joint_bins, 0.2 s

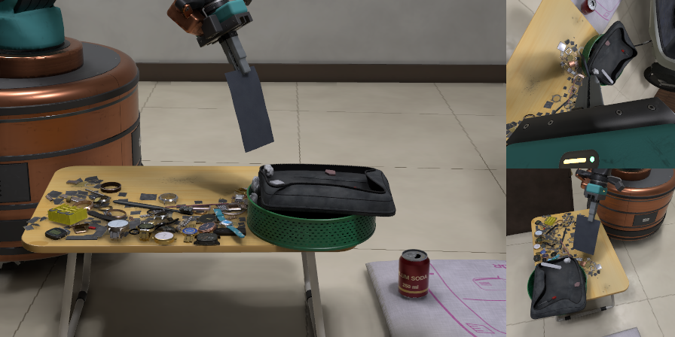R joints -7 18 135 3 -5 88, 688 81 529, 52 6 -85, 84 11 52, 2. Camera 1792 -1081 923, -63 69 -35, 73 68 1

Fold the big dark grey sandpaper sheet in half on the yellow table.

129 125 140 123 136 132 0
